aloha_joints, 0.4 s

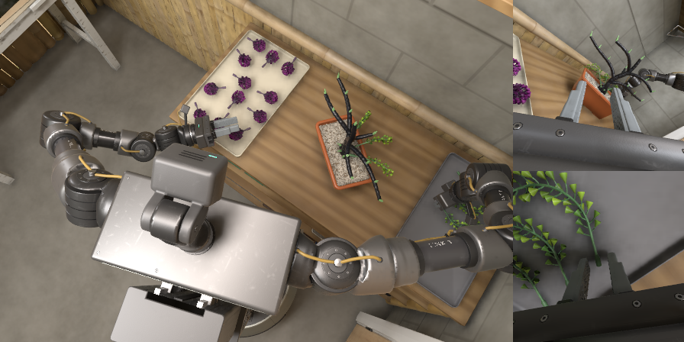R joints 85 70 -124 78 -52 5 -119, 403 -628 768, -2 -2 -100, -64 77 0, 27. L joints 41 51 -99 122 30 2 -104, 426 81 936, 49 -87 2, -72 -39 57, 36. Torso joints 743. Base. Camera 15 -151 1983, 26 11 -96, 28 -96 -4
[0.723, 0.894, -1.719, 2.128, 0.520, 0.034, -1.821, 0.32, 1.477, 1.218, -2.171, 1.364, -0.913, 0.085, -2.073, 0.24, 0.743, 0.000, 0.000, 0.000]

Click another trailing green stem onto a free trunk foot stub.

[0.723, 0.894, -1.719, 2.128, 0.520, 0.034, -1.821, 0.32, 1.450, 1.206, -2.171, 1.347, -0.886, 0.089, -2.073, 0.24, 0.743, 0.000, 0.000, 0.000]
